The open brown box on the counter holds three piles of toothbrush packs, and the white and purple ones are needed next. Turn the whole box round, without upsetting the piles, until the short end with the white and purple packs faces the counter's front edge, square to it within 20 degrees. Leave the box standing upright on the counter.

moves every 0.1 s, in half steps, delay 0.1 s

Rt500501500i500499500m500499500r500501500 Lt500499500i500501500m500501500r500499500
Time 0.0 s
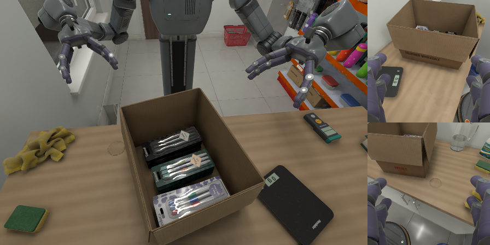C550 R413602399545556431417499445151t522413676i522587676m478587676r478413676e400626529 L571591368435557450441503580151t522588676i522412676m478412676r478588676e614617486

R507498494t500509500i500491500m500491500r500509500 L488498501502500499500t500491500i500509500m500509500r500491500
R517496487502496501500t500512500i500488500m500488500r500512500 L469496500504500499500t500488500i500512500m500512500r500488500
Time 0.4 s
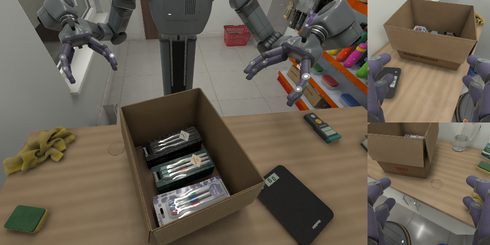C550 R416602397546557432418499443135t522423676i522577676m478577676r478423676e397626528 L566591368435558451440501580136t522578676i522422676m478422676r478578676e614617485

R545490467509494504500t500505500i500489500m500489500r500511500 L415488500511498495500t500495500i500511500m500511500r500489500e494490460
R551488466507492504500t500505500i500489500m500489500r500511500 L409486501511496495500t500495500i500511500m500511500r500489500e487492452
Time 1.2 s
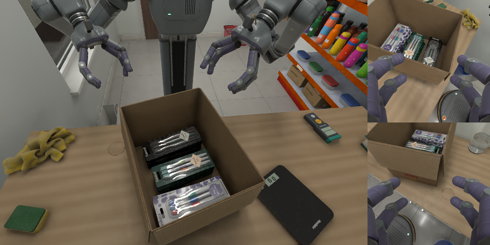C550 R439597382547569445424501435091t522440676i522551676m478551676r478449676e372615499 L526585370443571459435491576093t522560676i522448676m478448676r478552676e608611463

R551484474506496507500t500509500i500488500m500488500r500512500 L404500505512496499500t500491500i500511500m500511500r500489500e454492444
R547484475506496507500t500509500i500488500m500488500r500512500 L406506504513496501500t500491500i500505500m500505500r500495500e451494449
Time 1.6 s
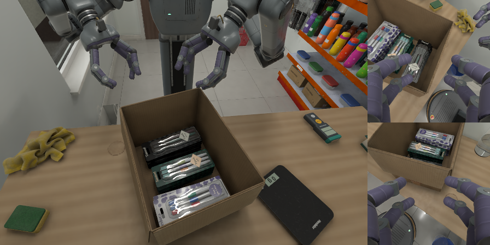C550 R450594377545574450426500433066t522452676i522537676m478537676r478463676e362601481 L505587371445575464432484571071t522549676i522459676m478459676r478541676e598609450

R527490491t500512500i500487500m500487500r500513500 L441516503509496502500t500496499i500509498m500509498r500491498e465502476
R521492494500498500500t500512500i500487500m500487500r500513500 L459514503507498502500t500486497i500524494m500524494r500476494e474502486
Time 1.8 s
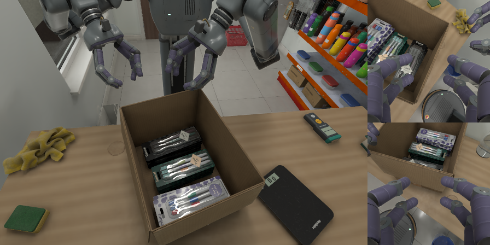C550 R453593375544576451426500433048t522461676i522528676m478528676r478472676e359593474 L496589371446577466430481569059t522541676i522462676m478462676r478538676e591610445

R514494498t500512500i500493500m500493500r500507500 L476506504504500501500t500495499i500506499m500506499r500494499
Rt500512500i500494500m500494500r500506500 Lt500499501i500493502m500493502r500507502
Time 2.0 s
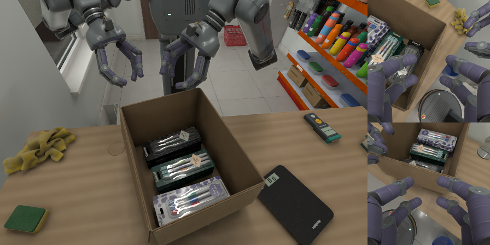C550 R455592375544576452426500433036t522467676i522522676m478522676r478478676e359592472 L493590372445577468430479568043t522536675i522474673m478474673r478526673e590610444

Rt500512500i500496500m500496500r500504500
R500498500t500503499i500493498m500493498r500507498 L500500500
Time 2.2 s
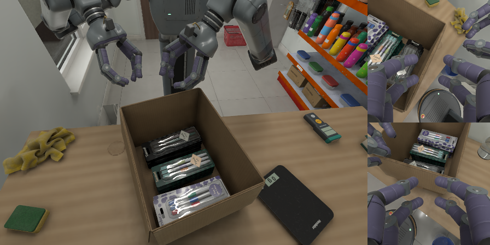C550 R455592375544576452426500433024t522476676i522519676m478519676r478481676e359592472 L493590372446578468430479568053t522537676i522465676m478465676r478535676e589610444

Rt500501500i500498500m500498500r500502500 Lt500501500
Rt500504499i500495498m500495498r500505498 Lt500499500i500501500m500501500r500499500
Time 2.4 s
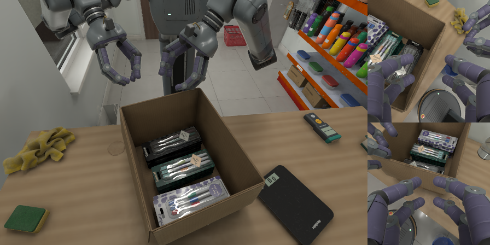C550 R455592375544576452426500432019t522478676i522516675m478516675r478484675e359592472 L493590372446578468430479568057t522538676i522462676m478462676r478538676e589610444

R498518499t500515495i500483493m500483493r500517493 L500512500t500494500i500506500m500506500r500494500
R497544497t500503500i500502500m500502500r500498500 L498530499t500495500
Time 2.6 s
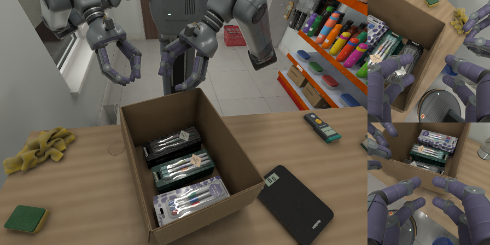C550 R455593374544575452426500432016t522480675i522515675m478515675r478485675e359592472 L493591372445577468430479568056t522538676i522463676m478463676r478537676e589610444

R498566492500502500500t500503499i500497499m500497499r500503499 L497548497t500494500i500506500m500506500r500494500
R499580490t500495503i500511504m500509503r500491503e512536530 L499562498t500494500i500506500m500506500r500494500e507528533
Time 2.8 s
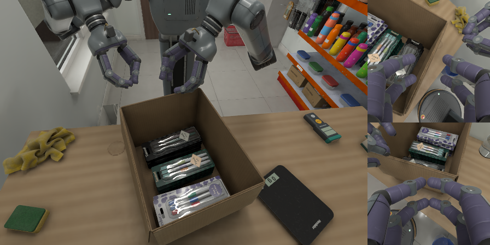C550 R455599374544575452426500433005t522485674i522509673m478510673r478490673e359594474 L492595371445577468430479568047t522534676i522467676m478467676r478533676e590611445

R503580487m500506502r500494502 L499568498i500506500m500506500r500494500e508532537
R507568486 L500566500t500494500i500506500m500506500r500494500e509526535
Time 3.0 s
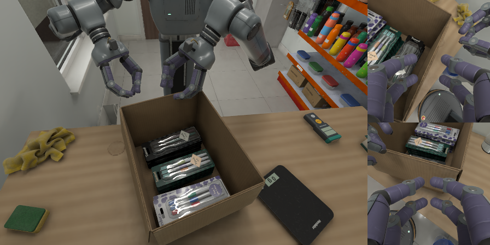C550 R455608373544576452426501433011t522483675i522513674m478513674r478487674e361598478 L492602371446578468430479568041t522530676i522470676m478470676r478530676e591614449

R507550486 L500552500t500494500i500506500m500506500r500494500e508520529
R504532491 L501534502t500494500i500506500m500506500r500494500
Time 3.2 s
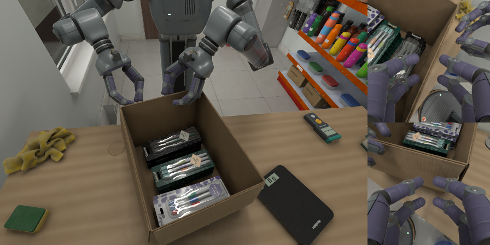C550 R456616370544575452426500433016t522482676i522517676m478517676r478483676e362601479 L492610371445577468430479568032t522526676i522474676m478474676r478526676e592618454

R501514496 L501518502t500494500i500506500m500506500r500494500
R499504498 L500508500500498500500t500500499i500506500m500501500r500494500
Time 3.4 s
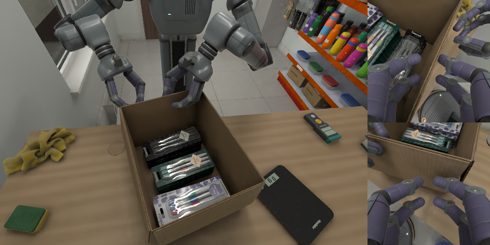C550 R456618370544576451426500433016t522482676i522517676m478517676r478483676e363601480 L492612371445577468430479569027t522524677i522478676m478476677r478522676e592618455

Lt500500499i500506499m500500499r500494499
Li500506500r500494500
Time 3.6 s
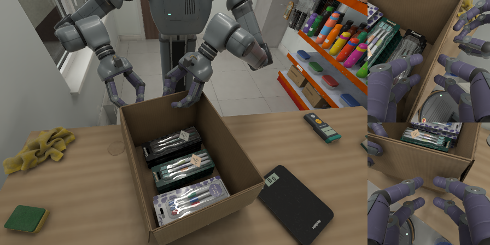C550 R456618370544575451426500433016t522482676i522517676m478517676r478483676e363601480 L492612371445577467430479568025t522525676i522480676m478475677r478520676e592618455

Li500505500r500495500
Li500505500r500495500
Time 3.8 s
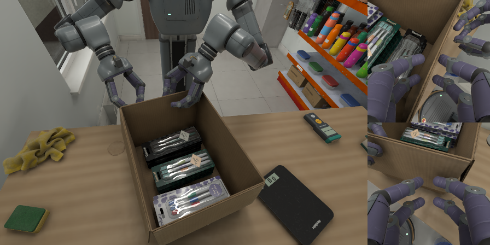C550 R456618370544576451426500433016t522482676i522517676m478517676r478483676e363602480 L492613371445577467430479568023t522526676i522484676m478475676r478516676e592618455

Li500505500r500495500
R499498496 L498500499i500505500r500495500
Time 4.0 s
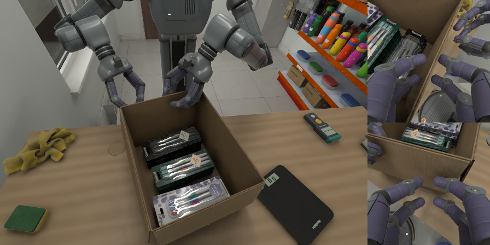C550 R456618370544575451426500433016t522482676i522517676m478517676r478483676e362602480 L492613371445577467430479568020t522526676i522487676m478475676r478513676e592618455

R495500489500498500500 L491500498500498500500i500505500r500495500
R489500480500496500500 L483500498500496500500i500505500r500495500
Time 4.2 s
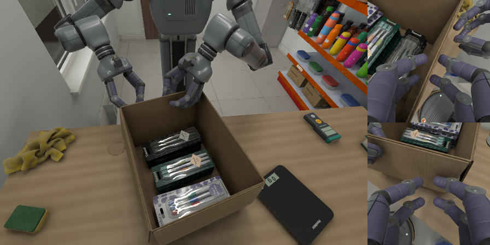C550 R455618369544575451426500433016t522482676i522517676m478517676r478482676e362601479 L492613371445577467430479568017t522525676i522489676m478474676r478511676e592618455

R480502472498494499500 L472500497500494500500t500496499i500506497m500507498r500494497
R472500464498494499500 L461500494499492498500t500489496i500515492m500518494r500485492
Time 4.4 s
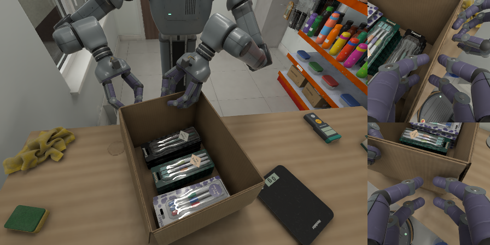C550 R454618367545575452427500431015t522482676i522517675m478517676r478482676e363601478 L490613371446577466428479567013t522525676i522492676m478473676r478508676e591618455

R468500457498492499500 L452500492502488499500t500482493i500523487m500529489r500478487
R467500447497490497500 L446500490500486500500i500523487m500529489r500478487e458502474
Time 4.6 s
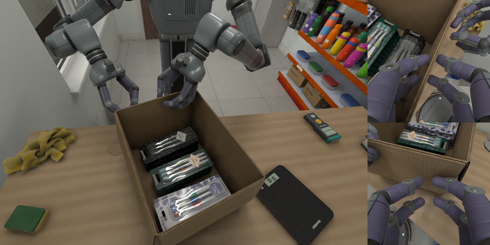C550 R450618361547575453430500429014t522482676i522516675m478517676r478482676e363601477 L484613369449578464425480563007t522520674i522494674m478475675r478506674e587618451

R466500441497488497500i500503502 L442498484500486500500r500478487e452502474
R469500438497488497500i500504502 L441498480500486500500i500523487r500477487e451496472
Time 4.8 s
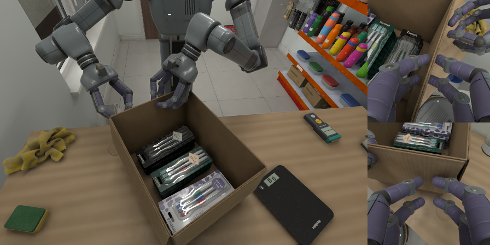C550 R447618357550574454432500427014t522482676i522516675m478517676r478482676e363602475 L480613368450578461422480560006t522519674i522494674m478477675r478506674e585618450

R474500434497488497500 L442498476498486501500t500488495m500524490r500475486e454494473
R478502431497488497500i500504502 L443498474498488501500i500523488m500522491e454494475
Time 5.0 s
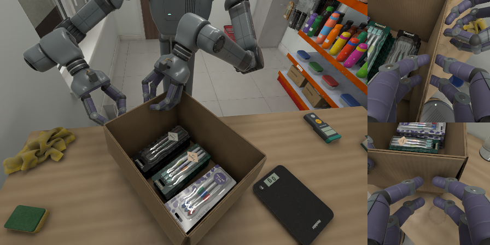C550 R442618348553573457436500423015t522482676i522516675m478517676r478482676e366603469 L472613364454578458418480553005t522517674i522493674m478479675r478508675e577617445

R480502431497486497500 L442498470496488501500r500475486
R483500430498486499500i500505502 L446498467496488501500t500491496i500524487
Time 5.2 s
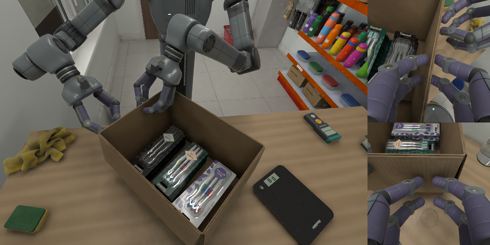C550 R440618341556572459441501420015t522482676i522516675m478517676r478482676e368604463 L467613360456577454415480549005t523516673i522492675m478481674r478509675e571616442

R489500428498488499500e537510438 L449498462496488501500m500519492
R495502427497488497500e545510434 L450498459496488501500r500472485
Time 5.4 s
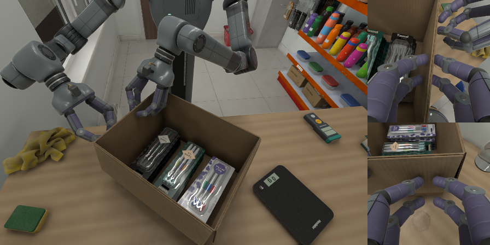C550 R438618335558571461444500417016t521482676i522517676m478517676r478482676e370604460 L463613356458577452413480545005t523515673i522491675m478482674r478510676e569615441

R499502428497488497500i500503501e547504434 L454498458496488501500m500518493e469470469
R505502426497488497500i500499499 L456500458494488500500t499495498r500471483e485452458
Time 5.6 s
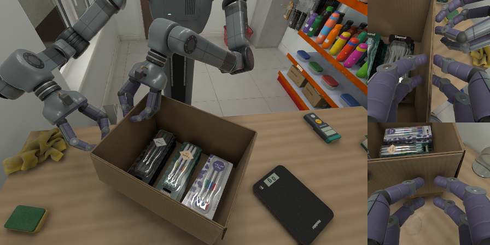C550 R436618326562570464450501414017t521484675i522520677m478518676r478482676e377605449 L457613350461576447410480538005t523514672i522489675m478482674r478510676e563611436

R513502426497488497500t502498501i500498499 L461500454494490500500m500517493r500472484e493442456
R521502430497490497500t502498502i500497499 L467500455496490499500i500529486e492442461
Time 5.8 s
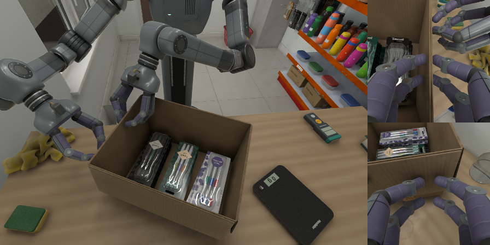C550 R436619318565569467454501411016t521484675i522519676m478518676r478482676e382604441 L454613344465574443407481532006t522512672i522488675m478483674r478511676e562605431

R524500436498492499500t502497502 L472500458496492499500t500498499m500515494e487448466
R525500448498492499500t503496502 L474500465496496499500r500470483e489454474
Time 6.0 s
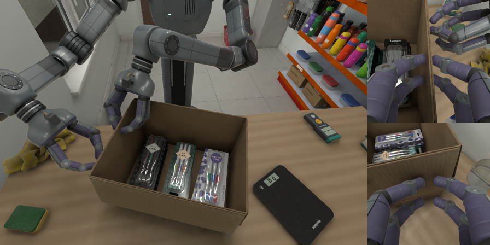C550 R438619311567568470458501409013t521485675i522518676m478518676r478482676e387601434 L453613338468573440405481526006t522512672i522487676m478484673r478512677e561600428

R526500458498494499500t503495502 L477500475496498499500i500530485m500513495e489464480
R525500469498496499500t503494503 L481500484497500497500i500531485m500512495e488476487
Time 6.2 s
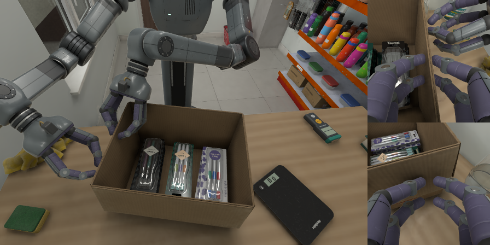C550 R439619307568567471461501408012t522486674i522518676m478518676r478482676e391599429 L451613334471572437404481523007t522512672i522486676m478485673r478513677e560596426

R522498480t503493503 L483500492497504497500t500499500r500468482e493480489
R520498489498500501500t502492503 L485500498i500532484e496484493
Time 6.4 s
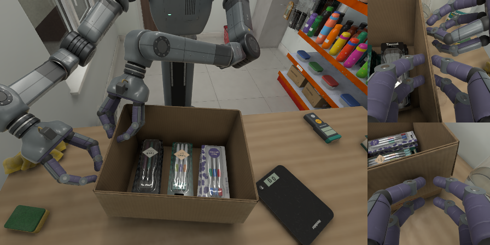C550 R440619305569567472462501408012t522486675i522518676m478518676r478482676e393598427 L451613332472572436404481521007t522511672i522485676m478485673r478513677e559594425

R517498493 Li500533484
Rt502491503 Lt500495497i500532485m500517492r500470484
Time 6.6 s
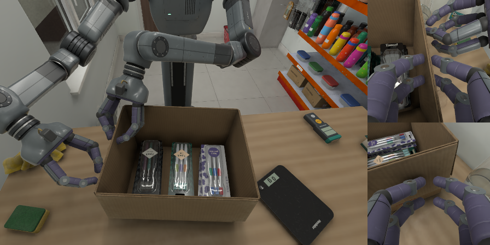C550 R440619304569567472462500408013t522485675i522518676m478518676r478482676e394597426 L451613332472571436404481520007t522511672i522485676m478485673r478513677e559593425

Rt502491504
R515498500t502490504 Li500530486r500471485
R515494500 L486498508t500499500i500515495m500508497r500486494
R513490501t502489503 L486492508t500501501i500501500m500499500r500499500
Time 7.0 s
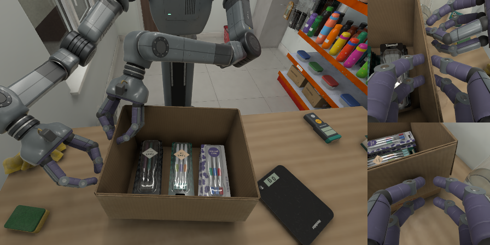C550 R440619304569567471462500408013t522485675i522518676m478518676r478482676e394597427 L451613332472571436404481520006t522510671i522485676m478485673r478513677e559593425

R508472500 L486478508t500502501i500499500m500498500r500502500
R502450499 L489458507t500504501i500499500m500498500r500503500
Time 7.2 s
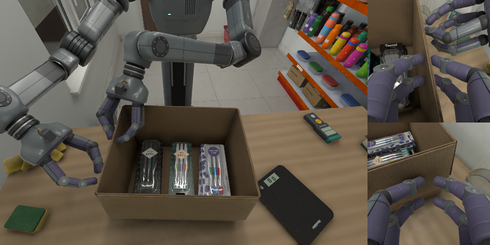C550 R440618304569567471462500408015t522483676i522518676m478518676r478482676e394596426 L451612332472572436404482522010t522511671i522481677m478483674r478514678e559592424

R494430500 L495434503t500505500i500501498m500498499r500504499
R486414502 L497422505t500512502i500493498m500491501r500513500
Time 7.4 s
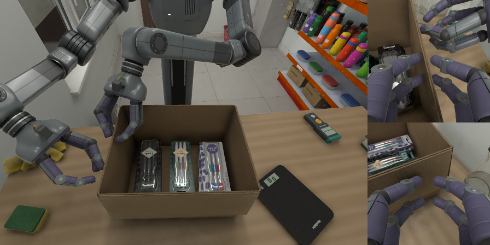C550 R440613303569567471462500408021t523477677i522518676m478518676r478482676e393595425 L450609332471572437404482523015t522512672i522478678m478482674r478514677e559591424

R487414512t499505499 L508420506499506498500t500521503i500483498m500478502r500521499
R495424526502504501500t498507498 L527426507501514496500t500521503i500482499m500477502r500521499e521476492
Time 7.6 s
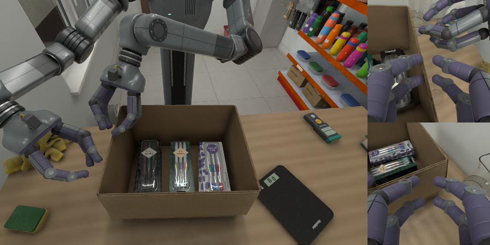C550 R439604303569567471462500408024t524474678i522518676m478518676r478482676e393591424 L450600333471572437405482524019t522517672i522479676m478480673r478518677e558587422

R505440544505510503500t498507498 L551438513500522494500t500514502i500488500m500487501e544490501
R521456565505512503500 L571454518498530494500t500506501m500497500e565502510
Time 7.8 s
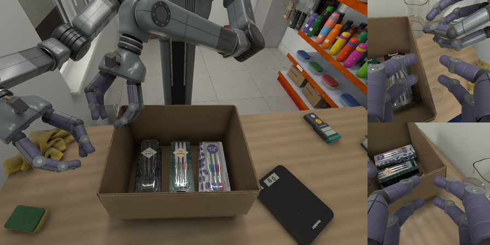C550 R438596306568567471460500408020t523478677i522518676m478518676r478482676e390589424 L452592334469572438406484529047t522532675i522466676m478465675r478532676e560584421

R531472579505514505500 L582472522498534494500r500502500
R532482582505514505500e461526550 L583486524497534495500t500501500
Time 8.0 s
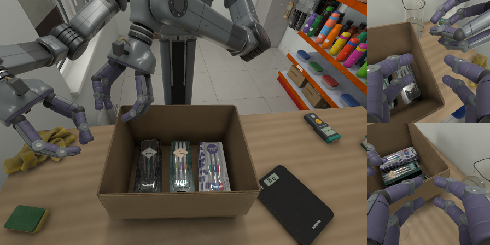C550 R439591313566569468456501410017t522481676i522518676m478518676r478482676e386591429 L459587335464573441409486539056t522537676i522462676m478460675r478538676e567584422

R532488582503516503500 L581494524497534495500t500501500
R531490585503516503500 L583502524497536495500
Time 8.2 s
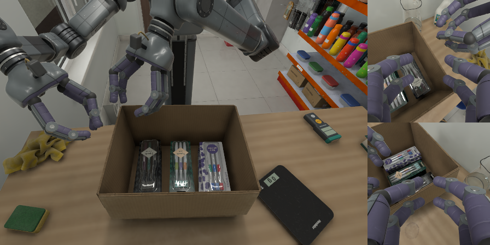C550 R443588322562571466450501413017t522482676i522518676m478518676r478482676e381594434 L468585338458572445414489551057t522538676i522461676m478461675r478539676e576586424

R533488586503516503500 L583502525497536495500
R536490588503518503500e465502549 L586504527497534495500e565520541
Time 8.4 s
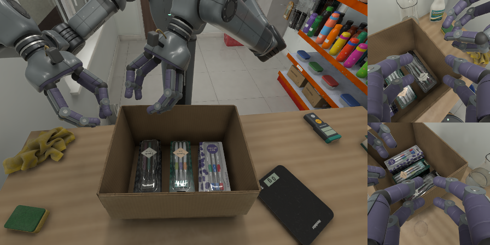C550 R447587333557572461443501418016t522482676i522518676m478518676r478482676e374595444 L479585342451573451424492565058t522538676i522461676m478462675r478539676e588588430

R536492590503518503500e467500548 L588504528495534495500e559520542
R534496590501518504500e469496546 L588506528493536496500e557518545
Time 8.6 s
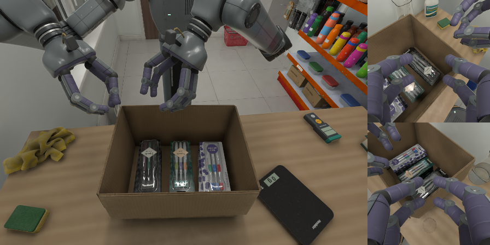C550 R450586340554573458438501421016t522482676i522518676m478518676r478482676e372595447 L486585344448573455430495572058t522538676i522461676m478462675r478539676e592590432

R536504590501518504500 L586510527493536496500
R536512590502518501500 L586512529493534496500
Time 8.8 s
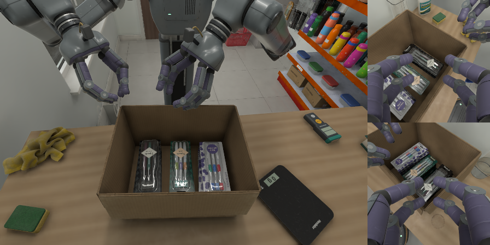C550 R454586350550574454432499426016t522482676i522518676m478518676r478482676e368595452 L496585347443572460441498581058t522538676i522461676m478462675r478539676e598592437

R534518582502516499500 L581514526493530498500
R532522572502514499500 L571518525495528497500
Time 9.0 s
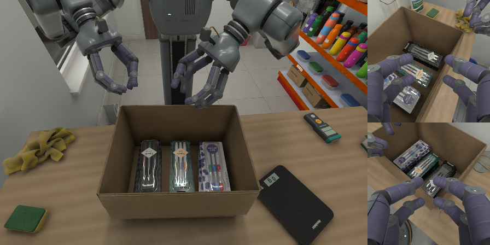C550 R458587360545574451427499432016t522482676i522518676m478518676r478482676e365594457 L505586351440572465452502588058t522538676i522461676m478462675r478539676e604593442

R523520556502512501500e491502521 L555520519495522497500
R514518538502508501500 L539516513498516499500
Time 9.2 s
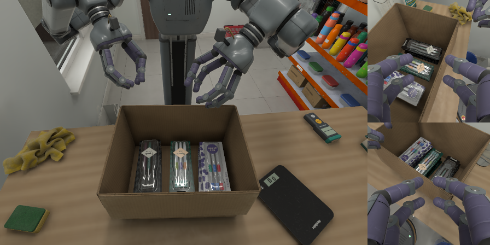C550 R462589368543574448423499436016t522482676i522518676m478518676r478482676e363593461 L513588354437572470462504592058t522538676i522461676m478462675r478539676e609594447

R510514520502504499500 L522510506500510500500
hold
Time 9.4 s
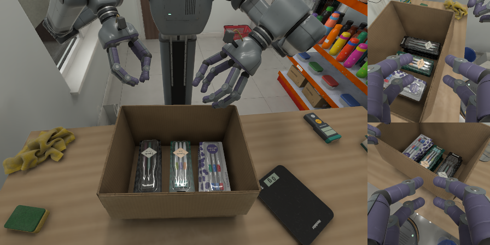C550 R464591373540575447421499439016t522482676i522518676m478518676r478482676e362593463 L518590355435571473468506594058t522538676i522461676m478462675r478539676e611595450

R499500502
hold
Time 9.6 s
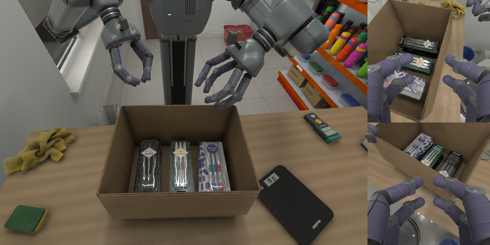C550 R464592374540575447420500439016t522482676i522518676m478518676r478482676e362594464 L519590356434571474469506595058t522538676i522461676m478462675r478539676e611595450

L500500500i500501500r500499500
R495516497 L497512505500498500500t500495500i500505500m500504500r500495500
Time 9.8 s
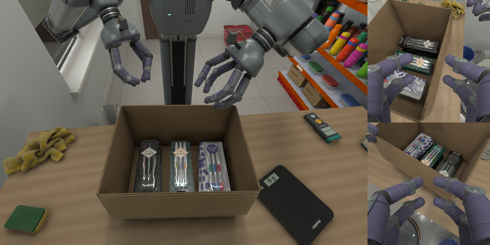C550 R464592374540575447421500439016t522482676i522518676m478518676r478482676e362593464 L518590355435571474469506595058t522538676i522461676m478462675r478539676e611595450

R488542495 L490530511500496500500
R486566493 L487550512502494499500i500505500m500504500r500495500
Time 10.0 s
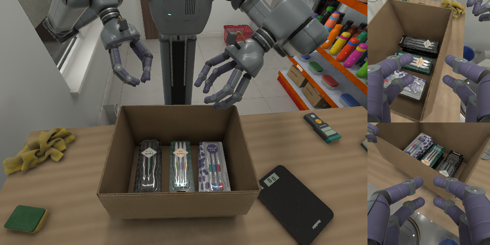C550 R464593374540575447421500439016t522482676i522518676m478518676r478482676e362594465 L518591356435571474469506595056t522538676i522462676m478462675r478538676e612595451

R487582491 L488564509502494499500t500496500i500505500m500504500r500495500
R492582486e505526534 L495568505502496499500t500496500i500505500m500504500r500495500e500528525
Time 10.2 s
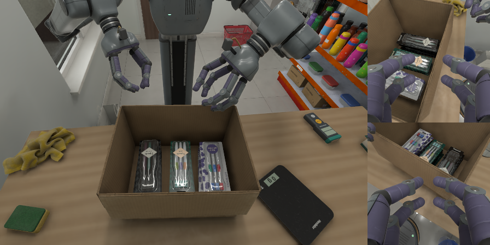C550 R462601373540575447421500439016t522482676i522518676m478518676r478482676e361595469 L517596357436572473466505594049t522534676i522466676m478465675r478534676e612597453

R499570482 L499566502t500496500i500505500m500504500r500495500
R502552485 L500552500t500496500i500505500m500504500r500495500
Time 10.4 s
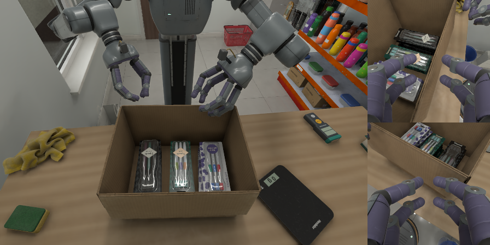C550 R461610371540575447421500439016t522482676i522518676m478518676r478482676e361598474 L516604358436572472465505593044t522531676i522469676m478467675r478531676e612600456

R501532489 L502536499t500496500i500505500m500504500r500495500
R498516494 L501520502t500496500i500505500m500504500r500495500
